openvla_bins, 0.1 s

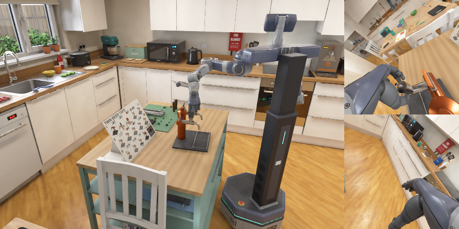R 953 -268 2062, 0 91 42, -35 -39 85, 96, tips 15 -12 123, 21 106 124, 4 106 125, -13 107 122, -28 104 102. L 122 -4 1515, 1 90 43, 5 -43 90, 41, tips 15 -19 124, 24 -75 126, 6 -75 126, -10 -40 66, -21 -39 59. Base. Camera 877, 0 -91 -42

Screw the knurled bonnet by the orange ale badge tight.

128 128 128 128 128 128 255 128 128 128 128 128 128 128 128 128 128 128 128 128 128 128 129 128 128 128 96 113 110 128 128 128 128 128 128 128 128 128 128 128 128 128 128 128 128 128 128
